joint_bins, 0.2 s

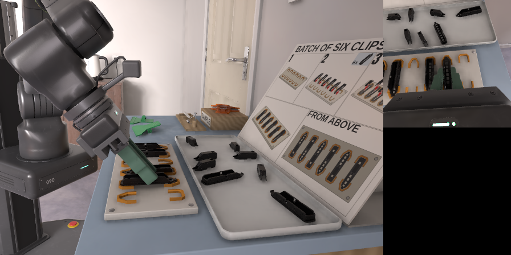R joints 28 41 71 42 59 -86, 626 -217 32, 49 39 -78, 62 -79 0, 18. Torso joints 289. Camera 867 -558 214, -42 87 -24, 89 44 4

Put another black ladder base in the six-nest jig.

128 129 128 128 127 127 0 128
